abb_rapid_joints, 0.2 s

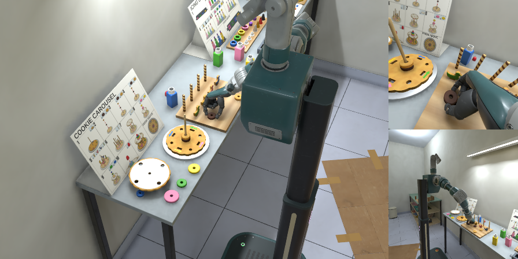R joints -2 72 -50 93 36 1 60, 373 -324 31, 2 42 -91, 100 -5 0, 21, tips 15 21 125, 15 71 125, 6 43 74, -10 40 66, -21 39 59. Torso joints 868. Base. Camera -202 1114 1530, 29 -63 -72, -92 -40 -2
MoveAbsJ [-2.2,71.8,-50.4,92.8,36.0,1.2,59.5], vmax, fine, tool0;
g_MoveTo 20.9;
Set_thumb [15.4,21.1,124.5];
Set_index [15.2,70.8,125.4];
Set_middle [6.5,43.2,73.9];
Set_ring [-9.8,40.5,65.9];
Set_little [-21.2,39.0,59.5];
Set_torso [868.4];
Set_base [0.0,0.0,0.0];

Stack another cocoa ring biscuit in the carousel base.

MoveAbsJ [-3.1,72.3,-49.1,93.9,36.2,0.6,59.5], vmax, fine, tool0;
g_MoveTo 5.0;
Set_thumb [15.4,28.3,122.9];
Set_index [16.2,64.2,123.8];
Set_middle [6.5,43.2,71.5];
Set_ring [-9.8,40.4,62.8];
Set_little [-21.2,39.0,57.5];
